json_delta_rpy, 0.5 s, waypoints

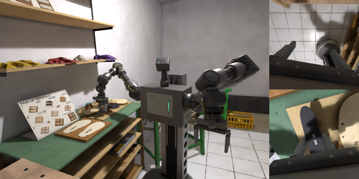R 199 -563 60, 0 0 -100, 23 -97 0, 48. L 456 438 162, 0 0 -100, 0 -100 0, 110. Base. Camera 1158 599 568, -76 -61 -22, -62 78 -5

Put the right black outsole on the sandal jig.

{"right": {"position": {"x": 79.3, "y": 46.7, "z": 43.7}, "rotation": {"roll": -0.1, "pitch": 0.1, "yaw": 0.0}, "grip": 0.36}, "left": {"position": {"x": 0.0, "y": 0.6, "z": -0.2}}}
